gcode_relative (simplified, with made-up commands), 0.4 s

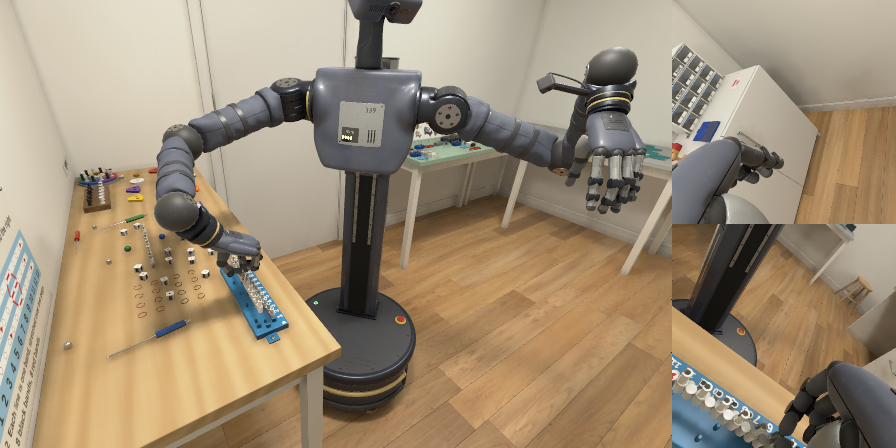R 491 -181 73, -2 2 -100, -73 68 3, 0, tips 18 36 106, 19 54 108, 7 44 65, -10 43 57, -22 41 52. L 390 460 320, 0 0 -100, -100 0 0, 96, tips 15 12 123, 21 -106 124, 4 -106 125, -13 -107 122, -28 -104 102. Base. Camera 1032 163 530, -86 -21 -47, -25 97 3

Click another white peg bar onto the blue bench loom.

T1 G91 G1 X-0.7 Y2.5 Z-0.1 A-0.2 B-0.1 C1.2 S0.0
